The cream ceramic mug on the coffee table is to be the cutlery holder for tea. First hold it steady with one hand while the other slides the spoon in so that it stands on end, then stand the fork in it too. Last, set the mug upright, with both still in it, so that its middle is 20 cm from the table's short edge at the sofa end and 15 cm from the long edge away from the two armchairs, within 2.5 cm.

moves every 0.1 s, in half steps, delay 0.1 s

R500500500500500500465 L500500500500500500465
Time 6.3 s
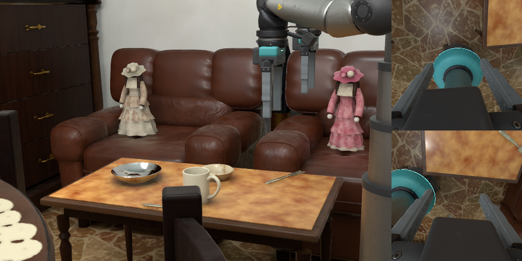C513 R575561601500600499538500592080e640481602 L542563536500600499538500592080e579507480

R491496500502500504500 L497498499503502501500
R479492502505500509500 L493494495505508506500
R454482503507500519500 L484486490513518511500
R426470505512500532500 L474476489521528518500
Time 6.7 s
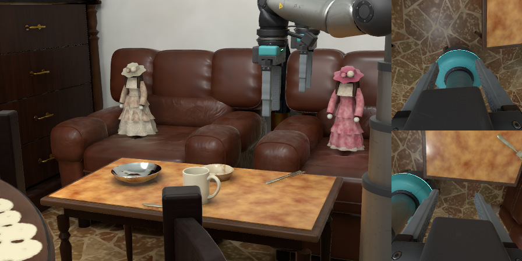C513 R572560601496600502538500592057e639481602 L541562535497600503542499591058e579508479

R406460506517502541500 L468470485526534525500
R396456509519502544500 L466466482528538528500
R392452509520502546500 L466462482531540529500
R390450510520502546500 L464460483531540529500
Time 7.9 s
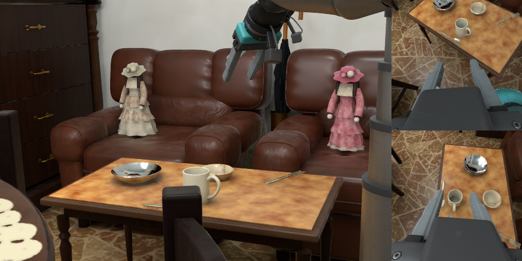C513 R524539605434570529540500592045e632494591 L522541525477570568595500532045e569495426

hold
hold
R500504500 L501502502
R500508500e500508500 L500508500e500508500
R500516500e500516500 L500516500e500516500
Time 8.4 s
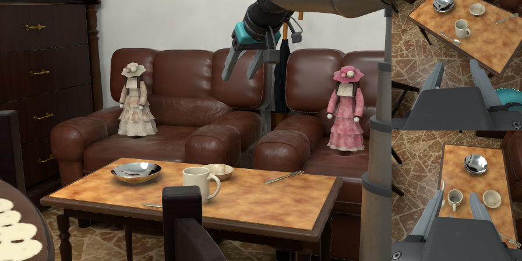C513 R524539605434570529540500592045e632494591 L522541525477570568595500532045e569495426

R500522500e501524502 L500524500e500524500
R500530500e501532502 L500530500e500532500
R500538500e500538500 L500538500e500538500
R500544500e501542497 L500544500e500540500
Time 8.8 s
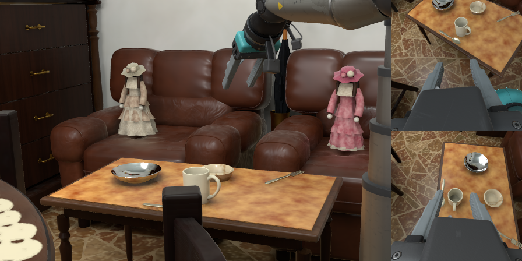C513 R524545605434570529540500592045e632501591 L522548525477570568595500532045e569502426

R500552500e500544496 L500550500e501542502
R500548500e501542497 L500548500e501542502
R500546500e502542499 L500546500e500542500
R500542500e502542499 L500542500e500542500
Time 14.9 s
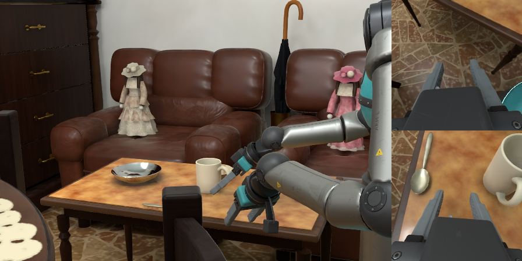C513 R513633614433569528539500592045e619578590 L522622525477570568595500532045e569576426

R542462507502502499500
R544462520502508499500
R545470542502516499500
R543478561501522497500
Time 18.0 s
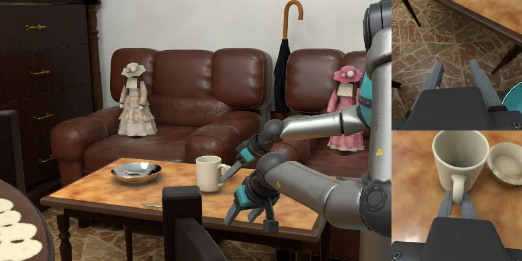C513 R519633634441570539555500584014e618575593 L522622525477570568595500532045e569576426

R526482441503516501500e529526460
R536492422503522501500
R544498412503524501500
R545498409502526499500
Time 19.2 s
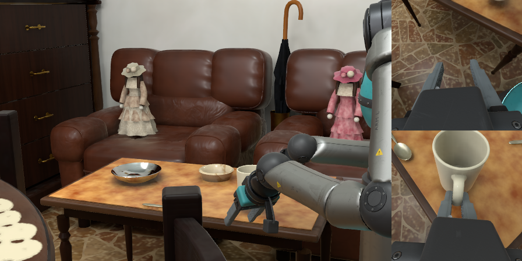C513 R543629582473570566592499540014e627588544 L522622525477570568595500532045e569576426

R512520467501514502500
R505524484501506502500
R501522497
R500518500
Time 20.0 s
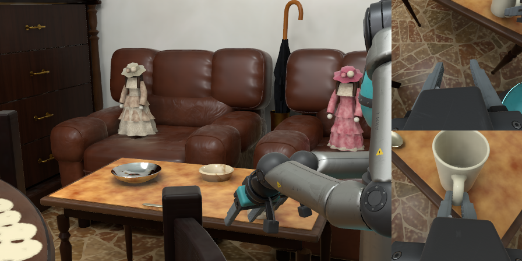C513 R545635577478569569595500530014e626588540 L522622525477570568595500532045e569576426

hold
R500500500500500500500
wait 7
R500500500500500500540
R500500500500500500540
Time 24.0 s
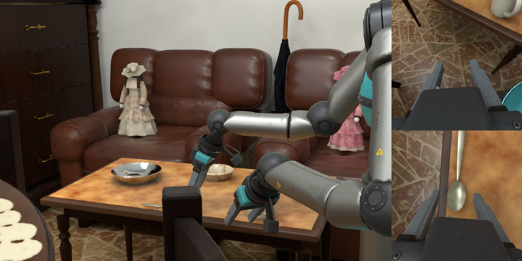C513 R492635600464592513538501593057e580575574 L522622525477570568595500532045e569576426

R502512499
hold
hold
hold
R500504500
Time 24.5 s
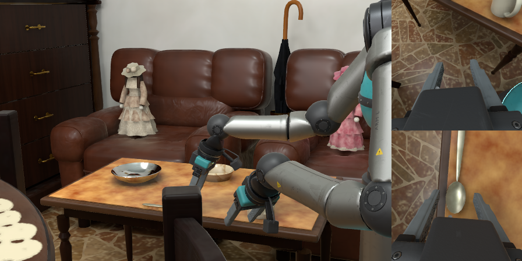C513 R493637600464592514538501593057e579574574 L522622525477570568595500532045e569576426

R498508501
R498510501502500499500
R498510501
R498510501
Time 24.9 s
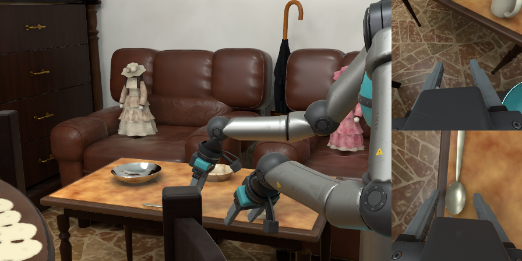C513 R492639600464592514538500593057e578574574 L522622525477570568595500532045e569576426

R498512501
R498512501
R497512499
R497510499
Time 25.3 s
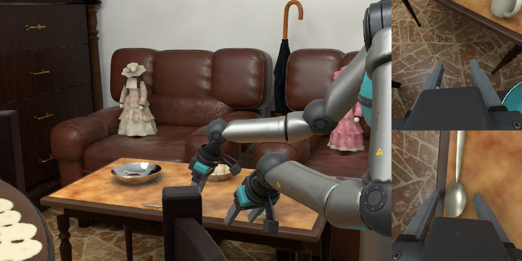C513 R492642600464592514538500593057e577573574 L522622525477570568595500532045e569576426

R498510501
R498512501
R500512500
R500512500
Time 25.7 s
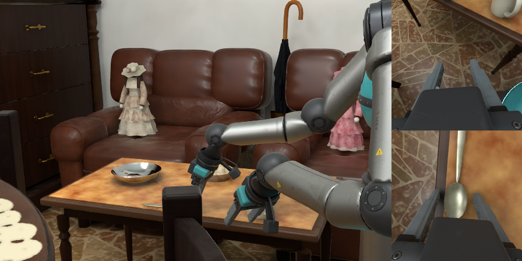C513 R491644600464592515538500593057e576572573 L522622525477570568595500532045e569576426

R502500499
R502500499
hold
hold
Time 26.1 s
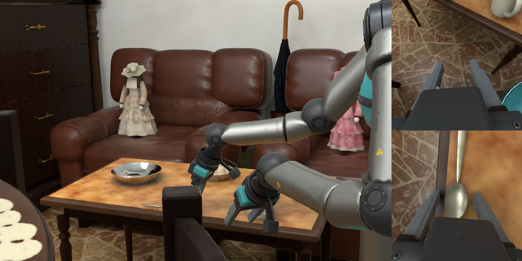C513 R492644600464592515538500593057e576573573 L522622525477570568595500532045e569576426

hold
hold
R500500500501500502460
R500500500501500502460
R500500500500500500460
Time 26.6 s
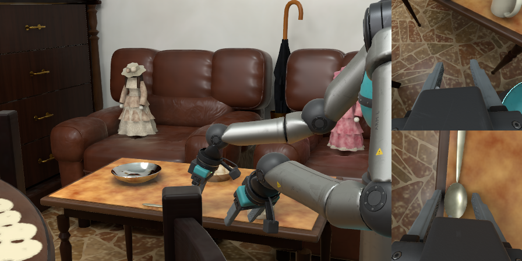C513 R492644600464592515538500593047e577573573 L522622525477570568595500532045e569576426

R499500498500500500460
R500500500500500500465
hold
R501498502
R504494503500498500500
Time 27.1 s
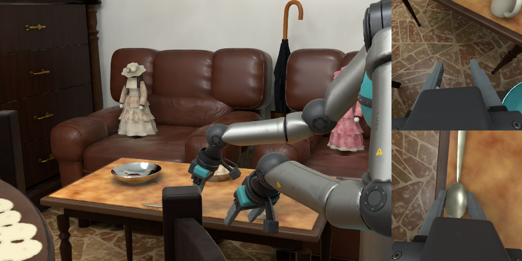C513 R492643600464592515538500593034e577573573 L522622525477570568595500532045e569576426

R515488510500492500500
R533484519500486500500
R555484532500476500500
R573486541500468500500
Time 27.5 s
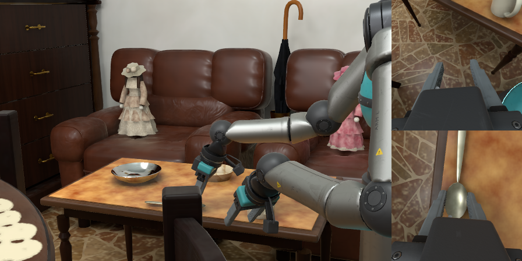C513 R495641602463592513533500595034e581575576 L522622525477570568595500532045e569576426

R587488549502462499500
R589490550502460499500
R589490550500462500500
R589490549499462498500
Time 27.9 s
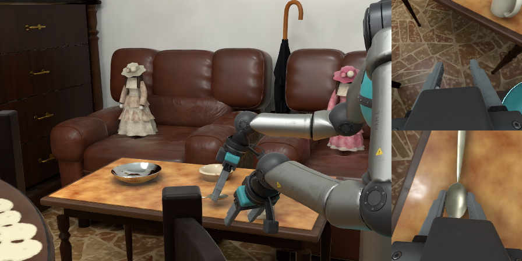C513 R513639612461592504506499600034e599577586 L522622525477570568595500532045e569576426

R589492550499462498500
R589492550500460500500
R590496548500460500500
R585504541500462500500
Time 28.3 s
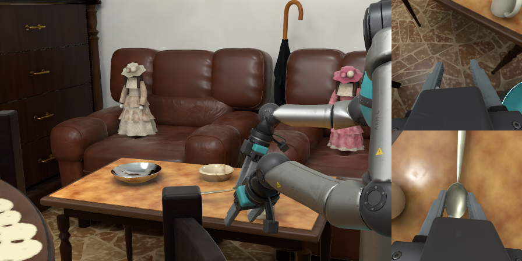C513 R535637624462592491474499597034e617571598 L522622525477570568595500532045e569576426

R582512536502462499500
R574518529502464499500
R562522524502470499500
R542522516500480500500
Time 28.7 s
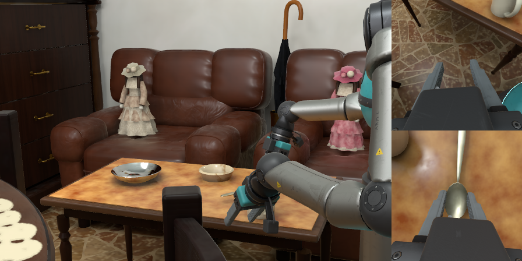C513 R552640631466592481449499586034e623567601 L522622525477570568595500532045e569576426

R523516509499490498500
R509510504
R503506501500498500500
hold
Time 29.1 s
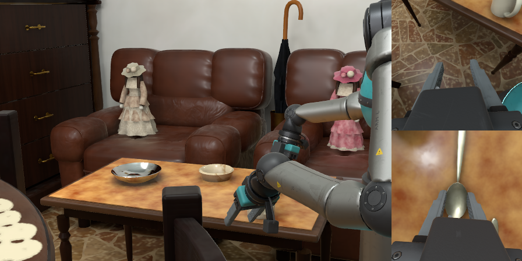C513 R556643633468592478443500582034e622567602 L522622525477570568595500532045e569576426

hold
hold
R497500499500500500514
hold
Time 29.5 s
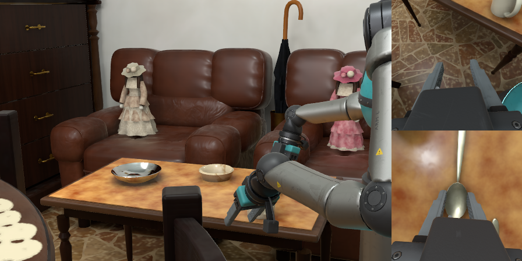C513 R556643633468592478443499582039e622567602 L522622525477570568595500532045e569576426

R500500500
hold
R502496499 L503500505
R500488500 L510500515
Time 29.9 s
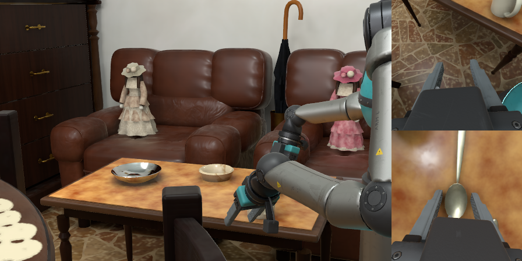C513 R556643633468592478443500582048e622567602 L522622526477570568595500532045e569576427

R493480495503500494500 L524498533500502500500
R481476485510500485500 L537498553500504500500
R467480472519500472500 L548500570500504500500
R455490462528502458500 L554500578500504500500
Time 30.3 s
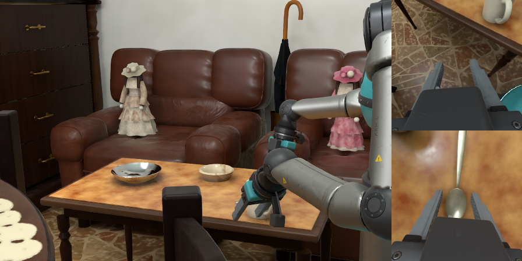C513 R552639630479597486443500582048e621566603 L529622537479570569595500530045e573582435

R448498462533502451500 L556498581500504500500
R446504465533502451500 L560498584500504500500
R458504475528500458500 L558498580500504500500
R471502484519500472500 L552498574500504500500
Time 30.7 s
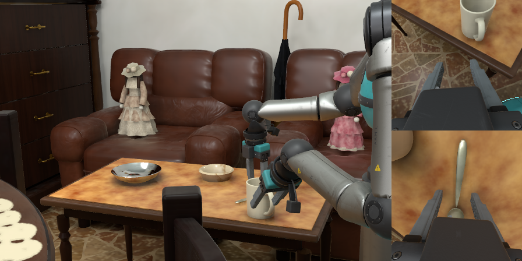C513 R542639623513599509443500582048e598567598 L542622554481570569596500527045e579588451

R484502490510500485500 L543498561
R495502496503500494500 L530500541500502500500
L516500521
L505500509
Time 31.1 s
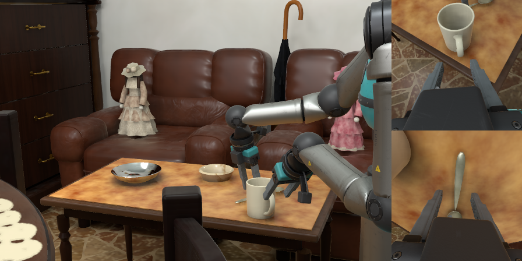C513 R540639622520597514443500582048e592567596 L549621564481570569597500526045e583589460

L501500502
hold
hold
R498504501 L502504504500498500500
R498506501 L503510510502496499500
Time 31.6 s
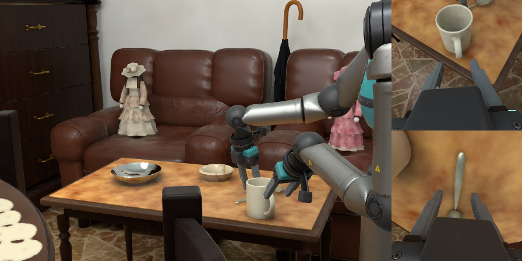C513 R540639622520597514443500582048e592567596 L549622564481570569597500526045e583589460

R498510501 L503520519502492499500
R501514502 L500528527500490500500
R500512500 L496532531
R500508500 L492534531
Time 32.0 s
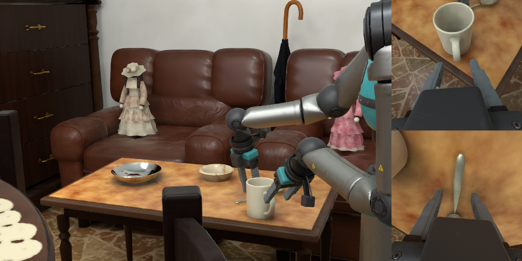C513 R540641622520597514443500582048e591567595 L549627570478569568595500531045e586589466

L491532530
L492530527
L491526523
L493520517
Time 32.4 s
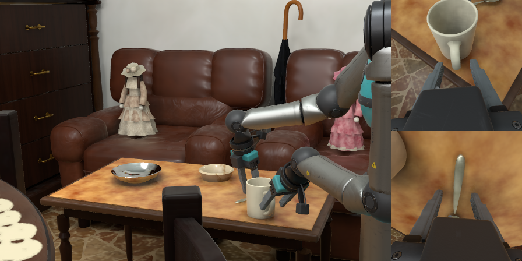C513 R539642622520597514443500582048e591567595 L547634575478569568595500531045e584589471

L498512513
L499508507
L499504503
hold
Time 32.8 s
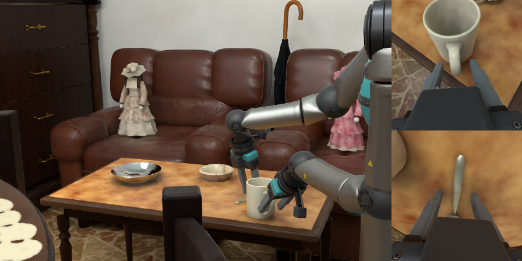C513 R539642622520597514443500582048e591567595 L546636577478569568595500531045e583589473

hold
R500502500
R502506499
R502508499
R502510499
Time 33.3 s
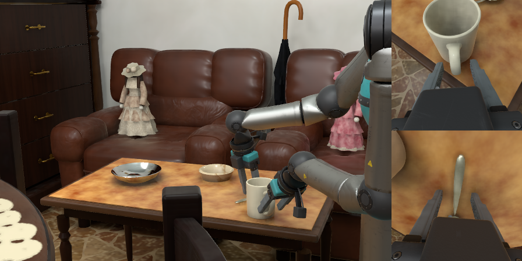C513 R540643622520597514443500582048e591568595 L546636577478569568595500531045e583589473

R500510500
R498510501
R498508501
R500500500
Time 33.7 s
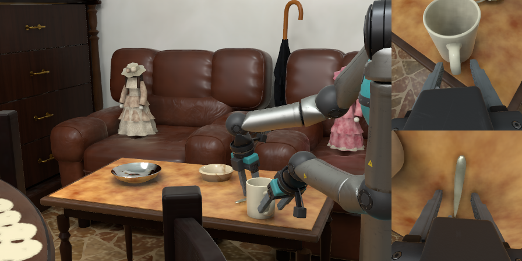C513 R540644622520597513443500582049e590568594 L546636577478569569595500531045e583589473

hold
hold
hold
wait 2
R498500501500500500460 L500500500500500500460
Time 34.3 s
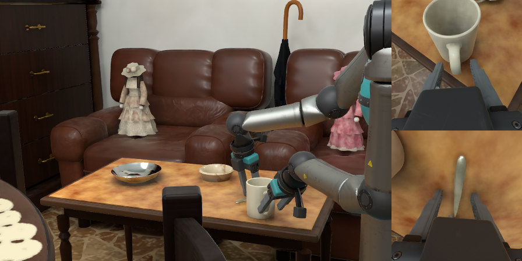C513 R540644622520597514443500582048e591568595 L546636577478569568595500531045e583589473

R498500501500500500460 L500500500500500500460
R498500501500500500460 L500500500500500500460
R499500498500500500465
hold
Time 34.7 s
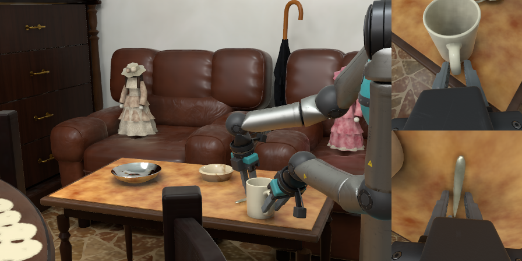C513 R539644622520597514443500582017e590568594 L546636577478569568595500531015e583589473

hold
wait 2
R502498499
R502492499
R500478500
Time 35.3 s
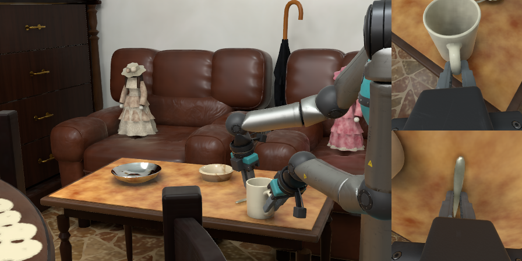C513 R540644622520597514443500582011e591568594 L546636577478569568595500531014e583589473

R496458493497500506500
R494442480490500515500
R492428463482500525500
R487420450473498534500
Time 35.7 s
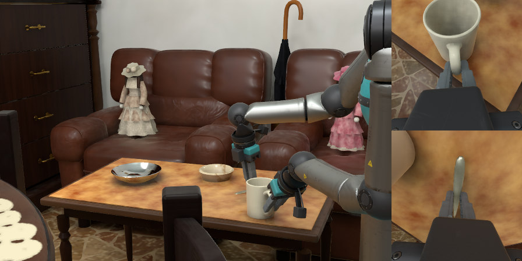C513 R539634619512599509443499582011e599568599 L546636577478569568595500531014e583589473

R486412439468498542500
R485410433466498547500
R484406431466498547500
R483406432466498547500
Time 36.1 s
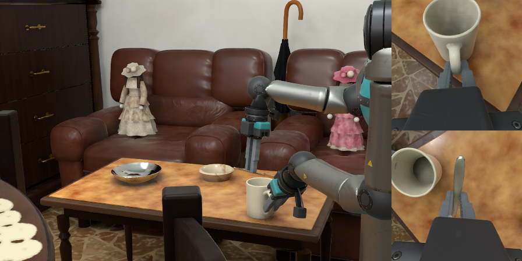C513 R536618607484598489442500582011e612568601 L546636577478569568595500531014e583589473

R483406432464498548500
R485404433464500548500e547524469
R487410437466500547500
R489426445471498540500
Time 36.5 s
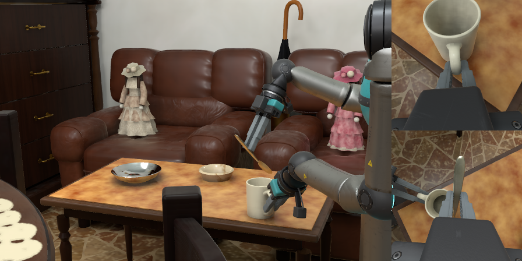C513 R533594591449578464442500582011e626572595 L546636577478569568595500531014e583589473

R492454459477498530500
R493482474485500519500
R498500488492500511500
R498508496
